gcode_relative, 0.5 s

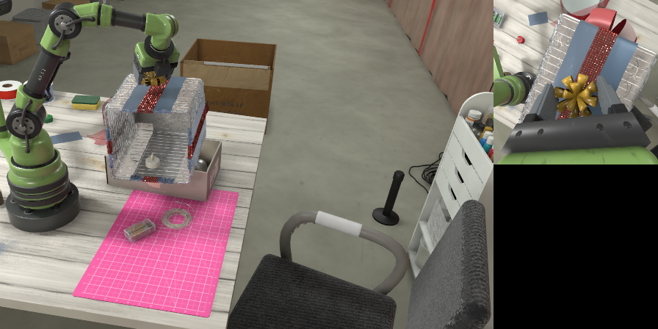R 305 -45 351, 9 55 -83, 99 -11 4, 65. Camera -197 -1031 791, 55 64 -54, 79 -61 8

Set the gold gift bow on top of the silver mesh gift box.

G91 G1 X0.1 Y0.0 Z-18.4 A0.0 B0.0 C0.0 S60.6
